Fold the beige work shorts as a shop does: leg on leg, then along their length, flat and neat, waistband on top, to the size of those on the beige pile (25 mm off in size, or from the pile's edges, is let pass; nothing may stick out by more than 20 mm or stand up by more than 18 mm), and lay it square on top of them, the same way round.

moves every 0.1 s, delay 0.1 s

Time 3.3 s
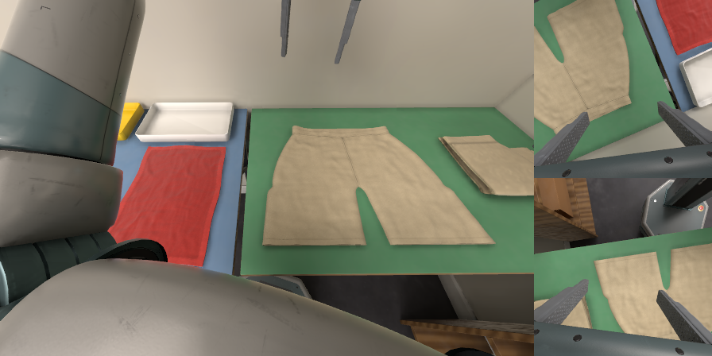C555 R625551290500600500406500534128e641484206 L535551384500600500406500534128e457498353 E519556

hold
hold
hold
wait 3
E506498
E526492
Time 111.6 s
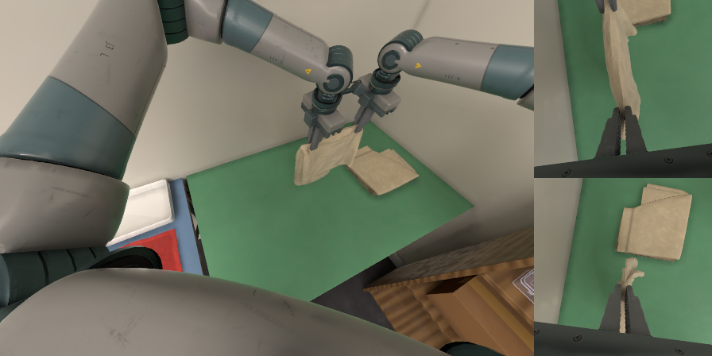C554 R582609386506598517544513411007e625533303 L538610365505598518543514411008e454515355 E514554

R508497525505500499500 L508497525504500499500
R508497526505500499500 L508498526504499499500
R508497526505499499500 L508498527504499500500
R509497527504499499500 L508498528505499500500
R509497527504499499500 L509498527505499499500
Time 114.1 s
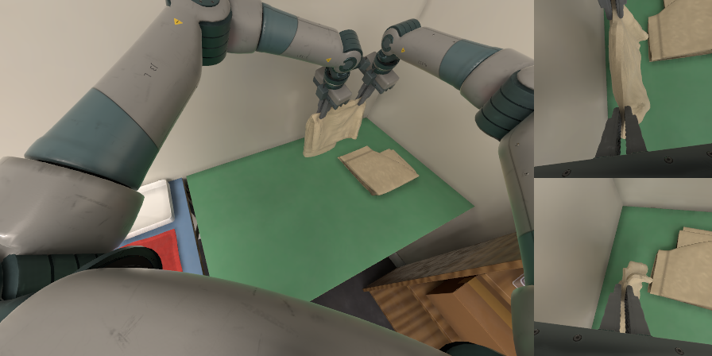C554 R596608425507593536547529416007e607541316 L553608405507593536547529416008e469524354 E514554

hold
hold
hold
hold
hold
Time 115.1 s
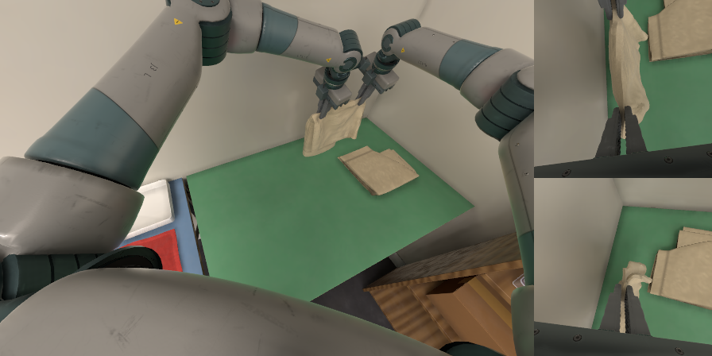C554 R596608425507593536547529416007e607541316 L553608405507593536547529416008e469524354 E514554

hold
hold
hold
Re496515502
Re495522504
R499500499e494527504 Le505500499
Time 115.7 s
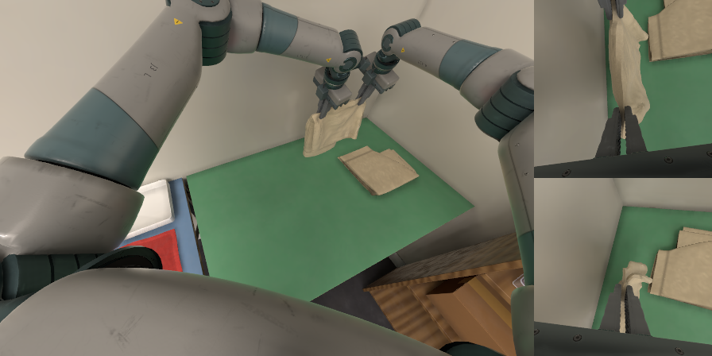C554 R596607425507593536547529416007e607542316 L553608405507593536547529416008e469524354 E514554

Re492525503
Re491524504
Re491522503
Re489522504
Re488522503
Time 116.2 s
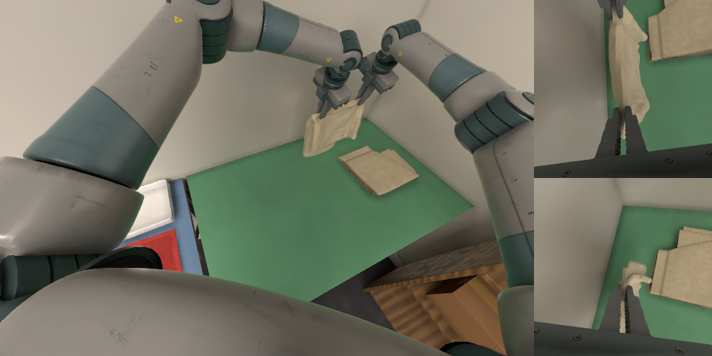C554 R596608425507593536547529416007e606553317 L553608405507593536547529416008e469523353 E514554

Re486522504
Re485519505
Re484518505
Re483517505
Re481518505
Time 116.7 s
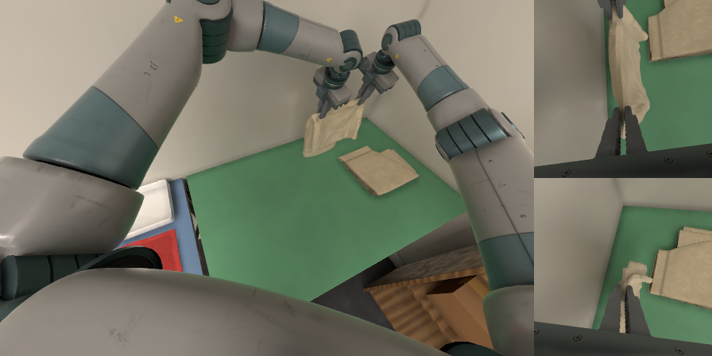C554 R596608425507593536547529416007e602562318 L553608405507593536547529416008e469523353 E514554

R499498498e482515505
Re481513505
Re480512505
Re479511505
Re478510506
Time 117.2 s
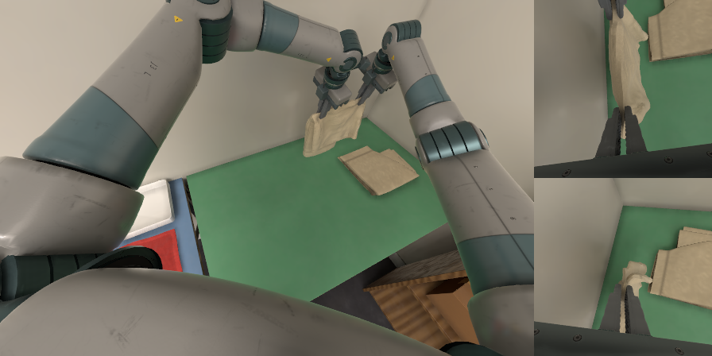C554 R596608425507593536547529416007e596570319 L553608405507593536547529416008e469523353 E514554

Re478508506
hold
hold
hold
hold
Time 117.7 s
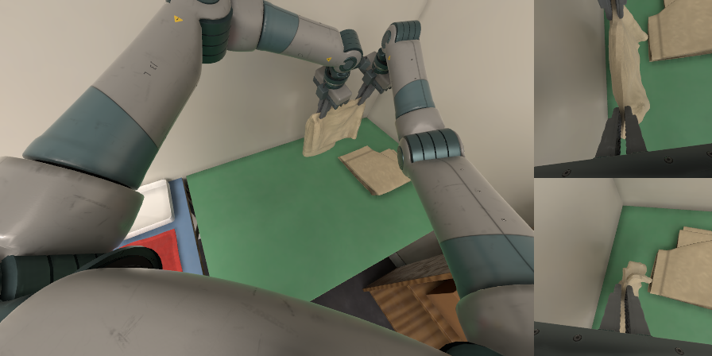C554 R596608425507593536547529416007e589574320 L553608405507593536547529416008e470523353 E514554

hold
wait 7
Re502494501
Re509490499
R500498499e514485499
Re515484498
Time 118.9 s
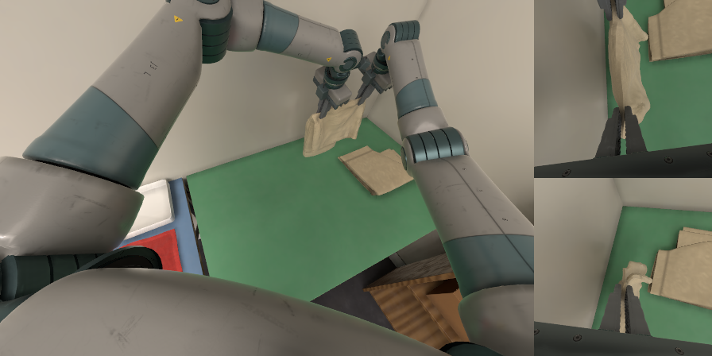C554 R595608425508593536547528416007e591573320 L553608405507593536547529416008e469523353 E514554

Re515482498
Re514482498
Re512481499
Re511480499
Re509480499
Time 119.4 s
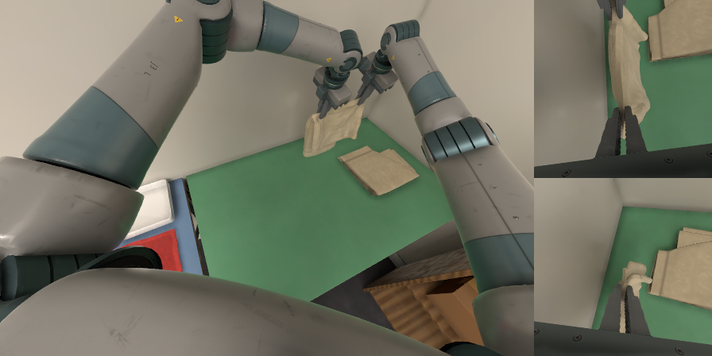C554 R596608425508593536547528416007e599567319 L553608405507593536547529416008e469523353 E514554

Re507480500
Re506479500
R499498498e505480500
Re504478500
Re502478501
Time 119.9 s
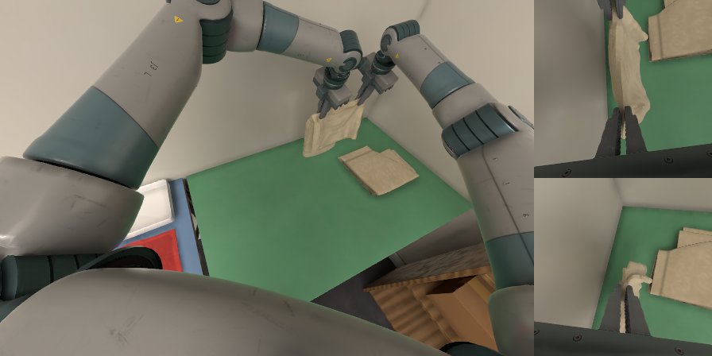C554 R596608425508593536547529416007e604558317 L553608405507593536547529416008e469523353 E514554

Re500479501
Re498480502
Re497479502 Le503503500
Re495479502
Re493480504
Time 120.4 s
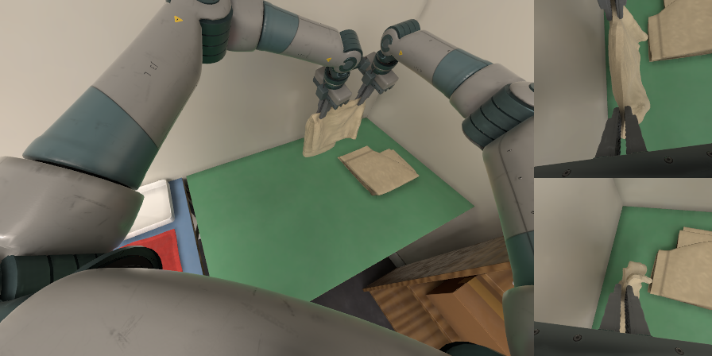C554 R596608425508593536547529416007e607548316 L553608405507593536547529416008e469523353 E514554

Re493481502
Re491481503
Re490481503
Re488482504
Re488484503
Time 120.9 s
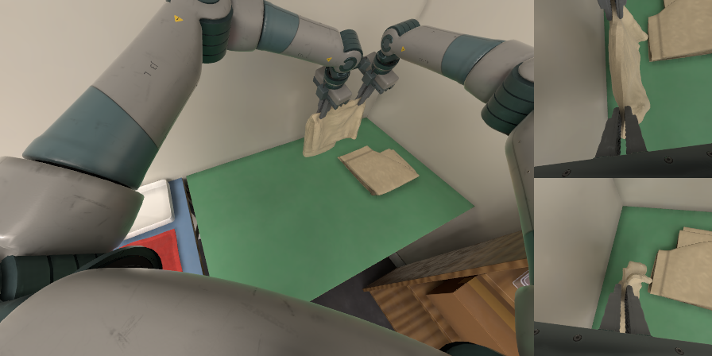C554 R596608425507593536547529416007e606537316 L553608405507593536547529416008e469523353 E514554

hold
hold
hold
hold
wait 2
R499499498e494502503 L499499499
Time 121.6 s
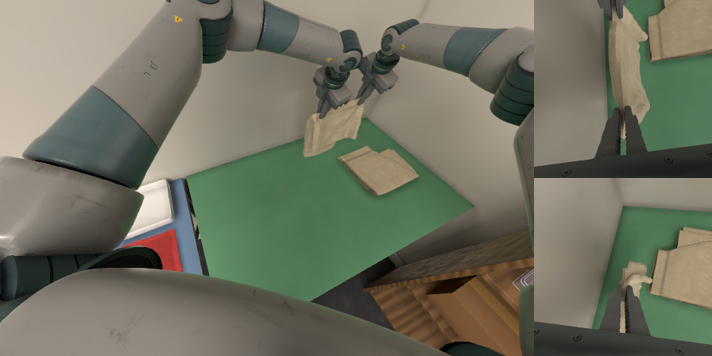C554 R596608425507593536547529416007e604532317 L553608405507593536547529416008e469523353 E514554

Re494501503
Re494500504 Le504503501
Re495500504 Le504501502
Re495499504 Le504499502
R499499498e495498505 Le505497502
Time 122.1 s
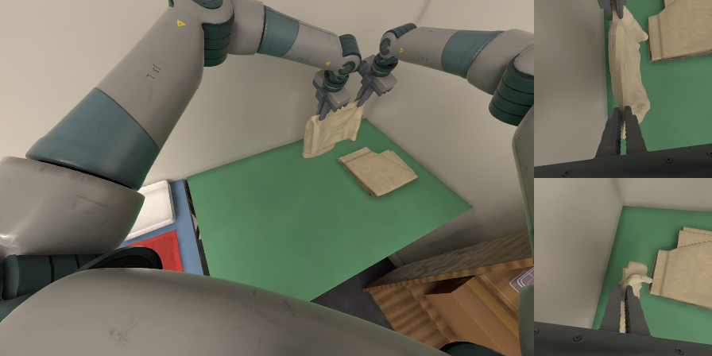C554 R596611425507593536547529416007e604533317 L553611405507593536547529416008e470525353 E514554

Re494497505 L498499498e505496502
Re494497505 Le505496502
Re494497505 Le505496502
Re494497505 Le506496502
Re493496505 Le505496502
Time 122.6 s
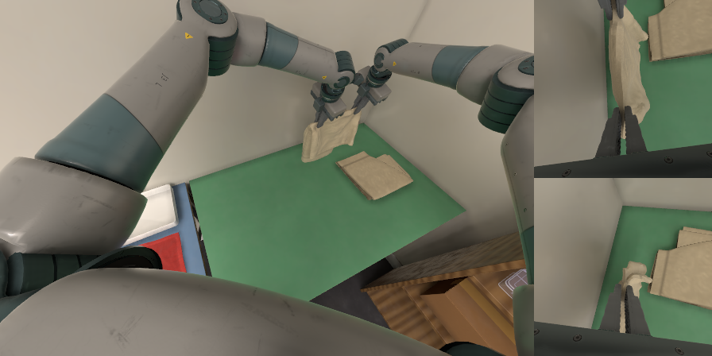C554 R596619425507593536547529416007e603538318 L553620405507593536547529416008e471530354 E514554

Re493497505 Le506495502
Re492496505 Le507494501
Re491496505 Le507495501
Re491496505 Le506495501
Re490497504 Le507495500
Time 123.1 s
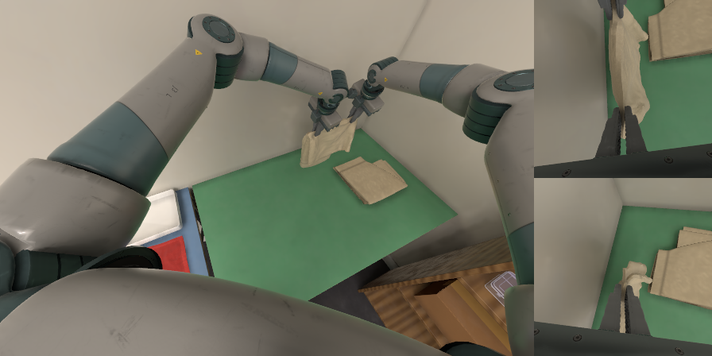C554 R596631425507593536547529416007e602545318 L552631405507593536547529416008e472537355 E514554

R499498498e490498504 Le506495499
Re491500504 Le505497499
Re492502503 Le505500499
Re493503503 L499497499e504502500
hold
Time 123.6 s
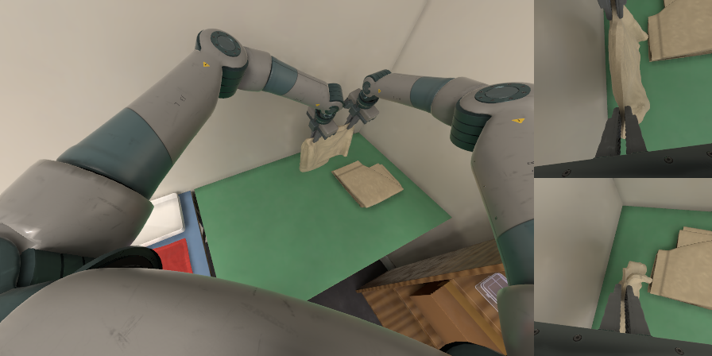C554 R596639425507593536547529416007e601550319 L553639405507593536547529416008e474542355 E514554

hold
hold
hold
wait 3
R498497498 L498498497
R497497497 L496498497 B502498500
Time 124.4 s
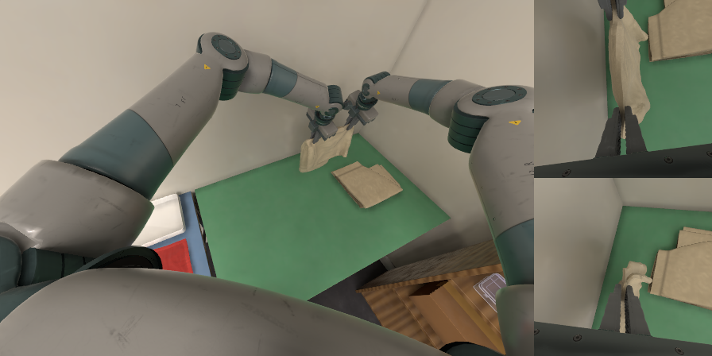C554 R596640425507593536547529416007e601551319 L553641405507593536547529416008e474543355 E514554

R494498495 L493498496 B504496500
R493498494 L492498495 B505495500
R491499493 L491498494 B506494500
R489498492 L488498492 B508492500
R486497491 L486498491 B510491500
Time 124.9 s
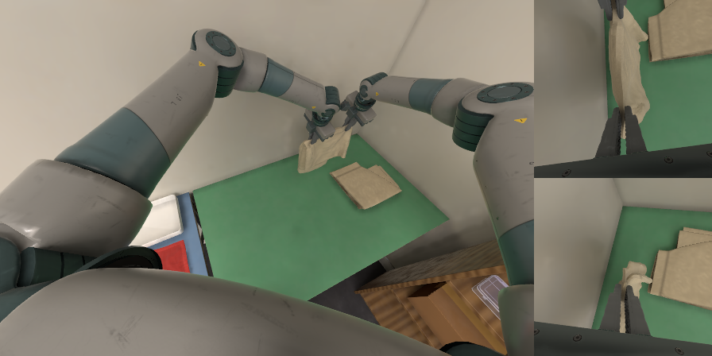C554 R593640424508593536547529416007e601549319 L550640403507593536547529416008e471542355 E514554

R486498490 L485499490 B510490500
R484499489 L484499489 B510489500
R484498489 L483498489 B511489500
R484497489 L484497489 B511489500
R484498489 L484498490 B510490500
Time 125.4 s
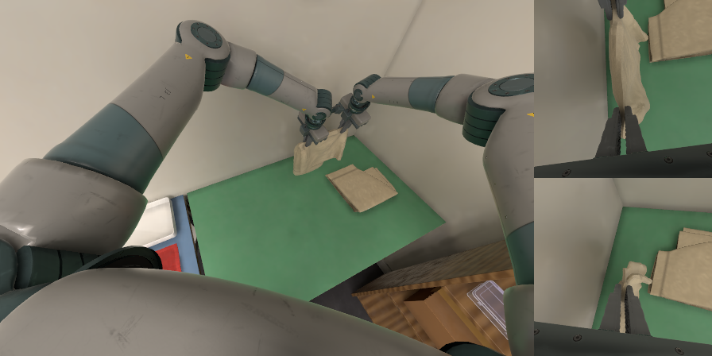C554 R586640420507593536547529416007e602545318 L543640399507593536547529416008e464539357 E514554

R484499489 L484499490 B509490500
R486498490 L485498490 B509491499
R487497492 L487498491 B508492500
R489498493 L489498493 B507494500
R491498494 L491498494 B505495500
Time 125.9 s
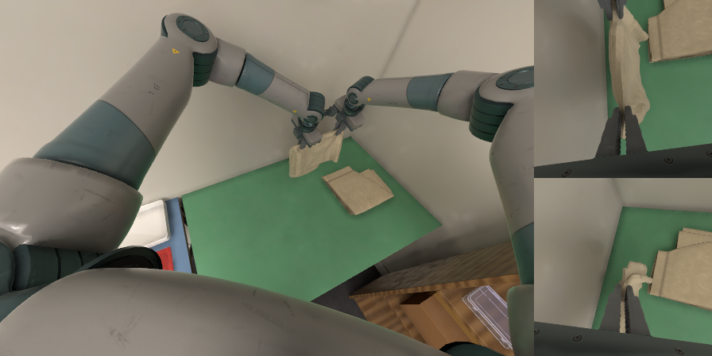C554 R580640416507593536547529416007e602542318 L537640396507593536547529416008e458536358 E514554

R493498495 L493498495 B504497500
R496498496
L497498498
hold
hold
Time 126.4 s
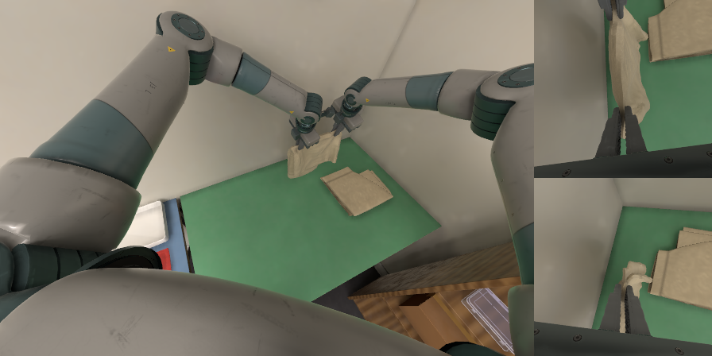C554 R578640415507593536547529416007e603541318 L535640395507593536547529416008e457536358 E514554

hold
hold
hold
hold
R499498498
hold
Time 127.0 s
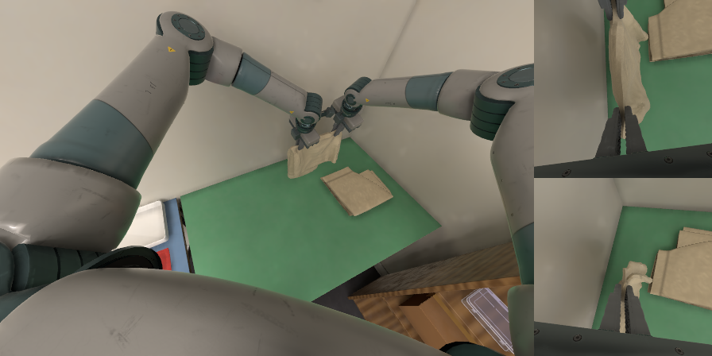C554 R578640415507593536547529416007e603541318 L535641395507593536547529416008e457536358 E514554

hold
hold
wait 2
B502498500
B507491500
L500499499 B515480500
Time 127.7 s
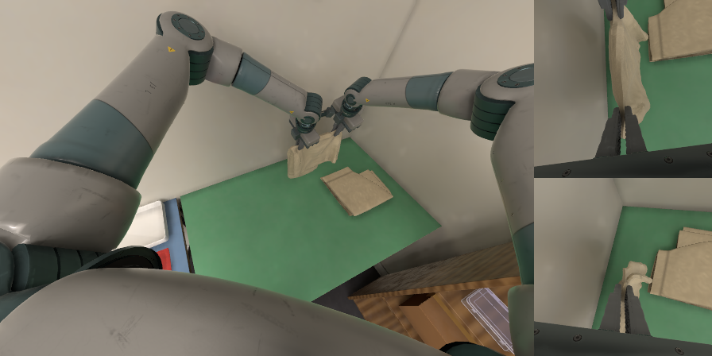C554 R578640415508593536547529416007e603541318 L535640395507593536547529416008e457536358 E514554

B524468500
B531460499
B535454499
B536452499
B536452500
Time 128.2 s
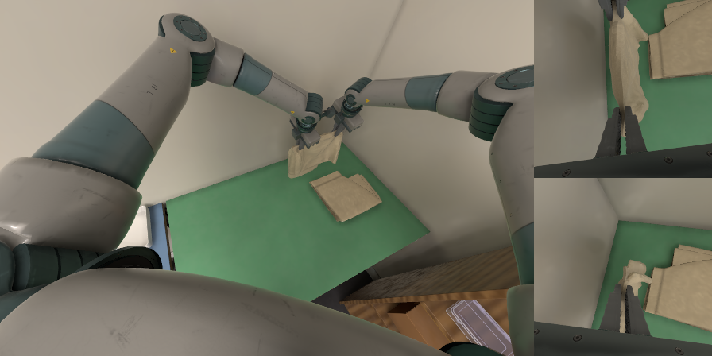C554 R579640415508593536546529416007e603542318 L536641395507593536547528416008e458536358 E514554

B533456500
B529463499
B522471499
B515481500
B506491500
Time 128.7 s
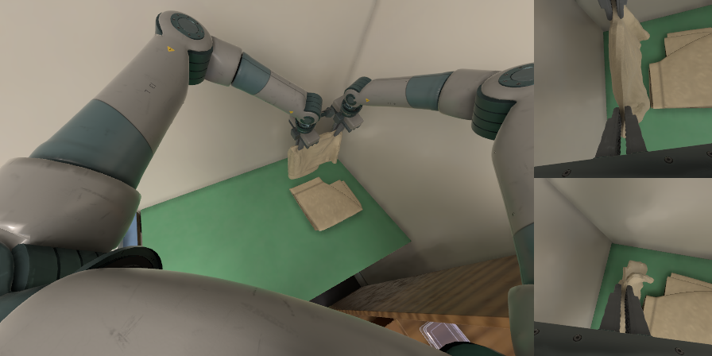C554 R578640415507593536546529416007e602541317 L534641394507593536547529416008e455536358 E514554

hold
hold
hold
hold
hold
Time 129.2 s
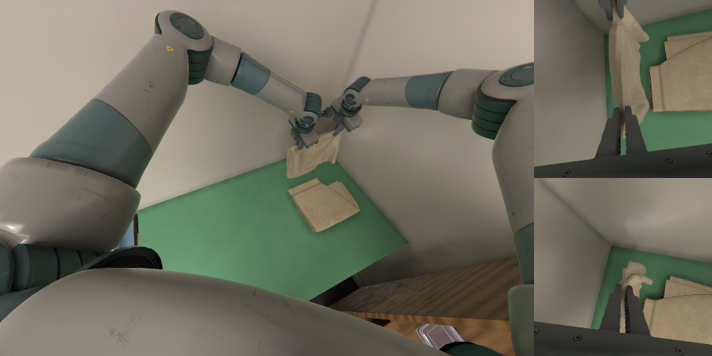C554 R578639415508593536547529416007e604541319 L535640395507593536547529416008e457536359 E514554

hold
hold
hold
hold
hold
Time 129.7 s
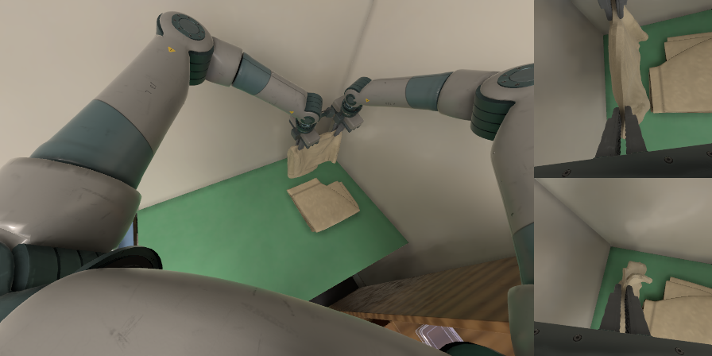C554 R578640415507593536547529416007e603541318 L535641395507593536547529416008e456536358 E514554

hold
hold
hold
hold
hold
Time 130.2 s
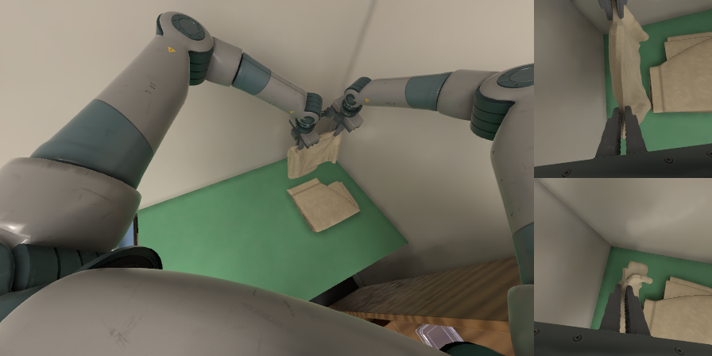C554 R578640415507593536547529416007e603541318 L535641395507593536547529416008e457536358 E514554

hold
R499498498
hold
hold
R500500498499500501500 L499500498499500501500
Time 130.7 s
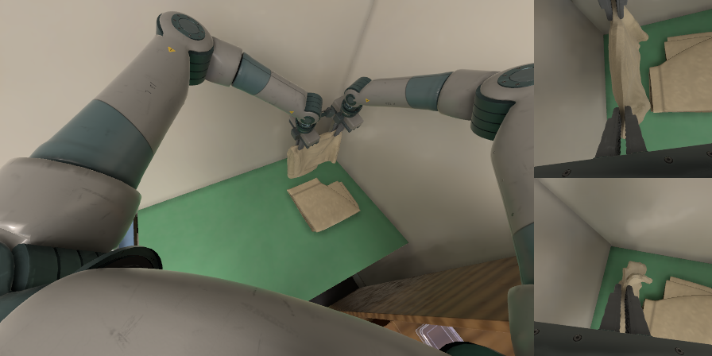C554 R578640415507593536547529416007e603541318 L535640395507593536547529416008e457536358 E514554

R499501498498500502500 L499501498498500502500
R499503499498500503500 L499502498497500503500
R500504500498500504500 L500503499497500504500
R500505499497500504500 L500504499497500504500
R500504499496500505500 L500505499496500504500
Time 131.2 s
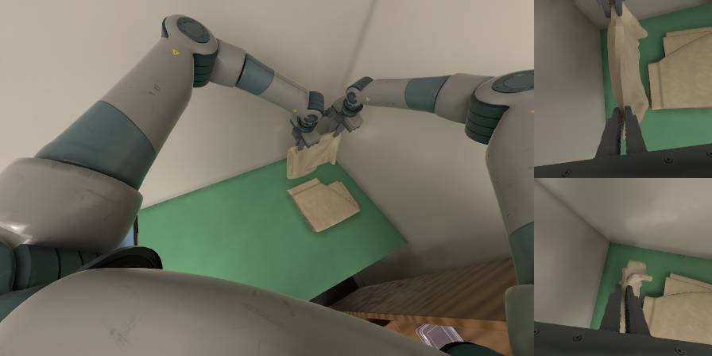C554 R578642415504594533545528415007e603544318 L535642395503595532546527415008e459537358 E514554

R499505499496500505500 L499505499496500505500
R499505499496500505500 L498505499496500505500
R499505499496500504500 L499504499496500505500
R500505499496500504500 L499504498496500504500
R500504499496500504500 L499504498496500504500
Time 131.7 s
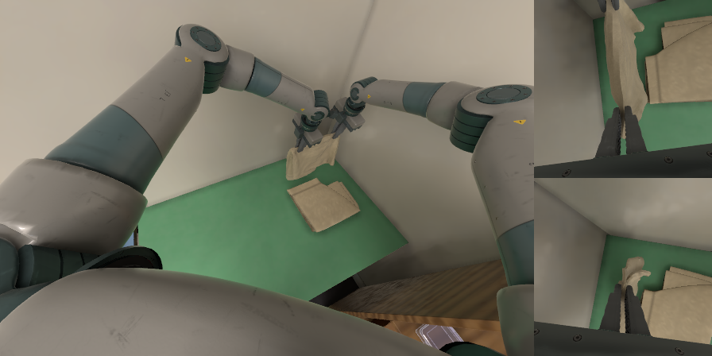C554 R578645415496597526544525413007e601550319 L535645395496597526544525413008e464540357 E514554

R499504498497500504500 L498504498496500504500
R499502498497500504500 L499503498497500504500
R499502498498501503500 L499502499498500503500
L499500499
hold
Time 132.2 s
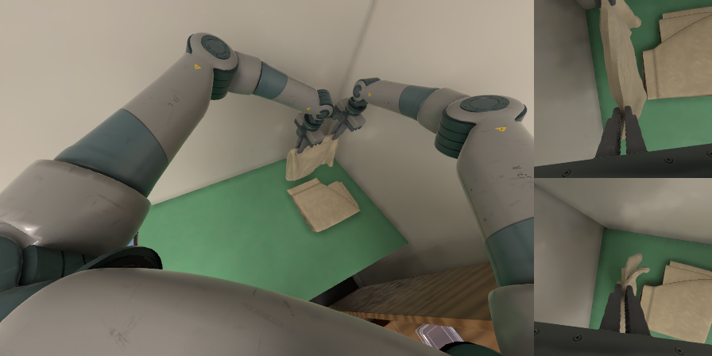C554 R578647415490597521542523412007e598555320 L535647395491597521542523412008e468543356 E514554

R499497498500500500500
hold
hold
hold
hold
hold
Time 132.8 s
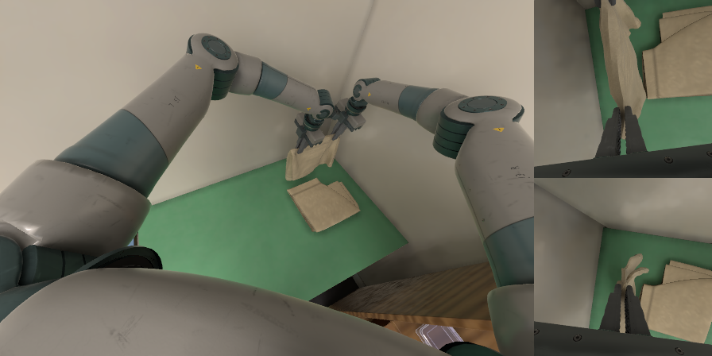C554 R578647415490597520542522412007e598556320 L535647395491597521542523412008e468544356 E514554

hold
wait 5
R501500494 L500501494
R503502490 L501503491
R505504487 L503506487499500501500
R505505486 L504507486
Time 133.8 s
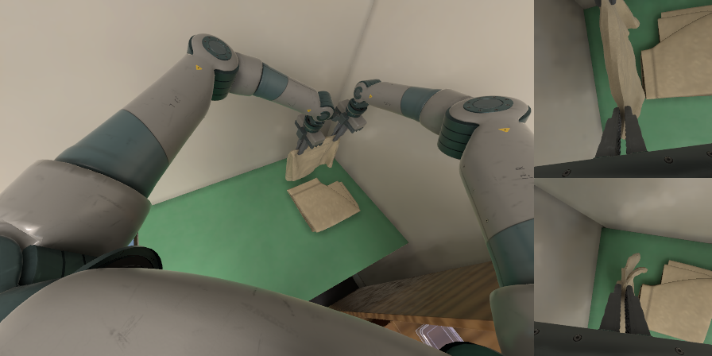C554 R579648414490597520542523412007e600555319 L536648393491597521542523412008e469544356 E514554

R506507485 L504508485
R505508485 L504509485
R505510485 L504510485
R505511484 L504512484
R506513484 L505513484
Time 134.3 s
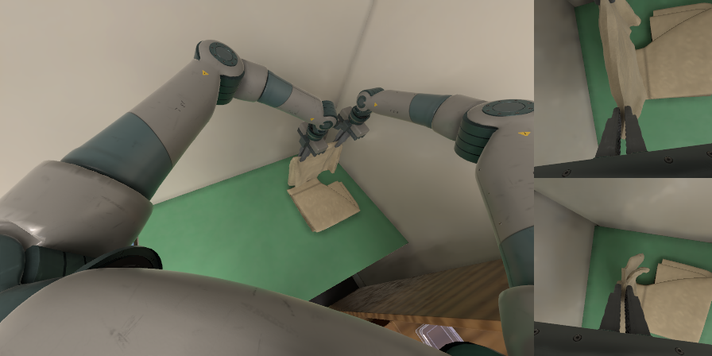C554 R581653408490597520542523412007e606555316 L538653387490597520542522412008e471546356 E514554

R507515483 L505515483
R506516483 L505516483
R506517483 L505517483
R506517483 L505517483
R506518482 L505518482
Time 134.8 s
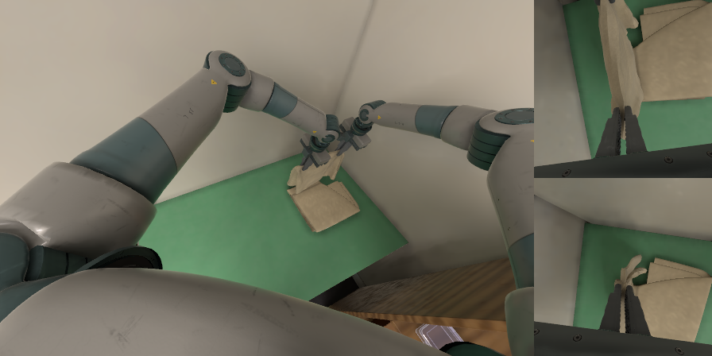C554 R584660401490597520542523412007e612557313 L541660380490597520542522412008e474550355 E514554

R507517482500500499500 L505518482
R507516482 L506517482500500499500
R507516482 L506516482e510510495
R507516482500500499500 L506516481e509512495
R506515482 L505515482500500499500e510511495
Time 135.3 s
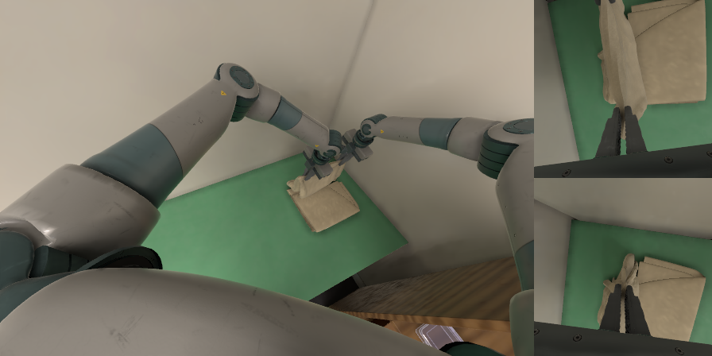C554 R588669393491597520542522412007e617560309 L544669372491598520542522412008e479556353 E514554

R506514483500500498500 L505515483e509514495
R506514484 L505514484500500499500
R505514484 L505514483500500499500
R505513484500500499500 L504513485
R506511485 L503512485500500499500
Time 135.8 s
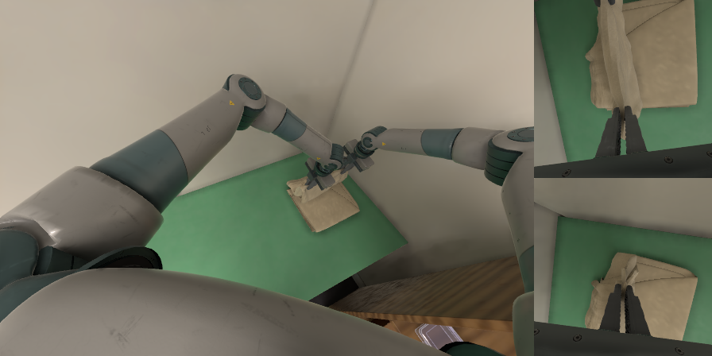C554 R591676386493598520542521412007e621562306 L547676365492598520542521412008e482561351 E514554

R505510486500500499500 L503511486
R504509488 L503510487
R503508489 L503509488
R503507490500500499500 L502507490500500499500e500514498
R502504493e498503502 L500504493
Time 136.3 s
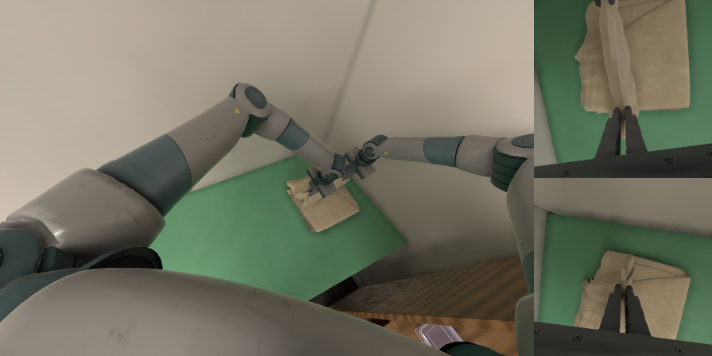C554 R593681381493598520543521412007e623563304 L549682360493598520542521412008e485565349 E514554

hold
R499498499 L498499499
hold
hold
hold
hold
